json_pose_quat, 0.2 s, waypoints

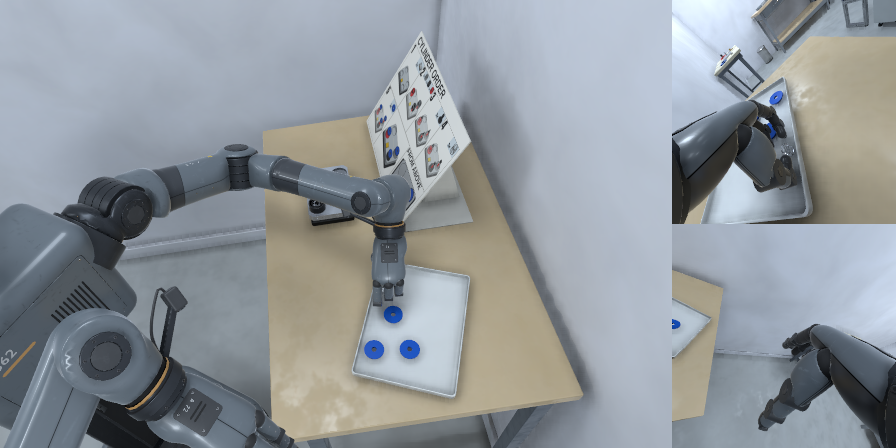R 505 -3 309, 0 0 -100, 100 0 0, 96, tips 17 -13 122, 29 106 123, 6 107 125, -18 107 121. L 507 411 15, 0 -1 -100, -42 91 -1, 15, tips 18 -25 107, 26 -68 109, 6 -44 74, -13 -40 67. Base. Camera 725 -72 915, -34 53 -78, 89 45 -9
{"right": {"position": [0.505, -0.003, 0.309], "rotation": [0.001, -0.707, -0.707, 0.000], "gripper": 0.096, "thumb": [0.017, -0.013, 0.122], "index": [0.029, 0.106, 0.123], "middle": [0.006, 0.107, 0.125], "ring": [-0.018, 0.107, 0.121]}, "left": {"position": [0.507, 0.411, 0.015], "rotation": [0.000, -0.217, 0.976, -0.003], "gripper": 0.015, "thumb": [0.018, -0.025, 0.107], "index": [0.026, -0.068, 0.109], "middle": [0.006, -0.044, 0.074], "ring": [-0.013, -0.040, 0.067]}, "base": [0.000, 0.000, 0.000]}

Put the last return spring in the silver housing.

{"left": {"position": [0.507, 0.410, 0.008], "thumb": [0.017, -0.025, 0.107], "middle": [0.006, -0.044, 0.075]}}
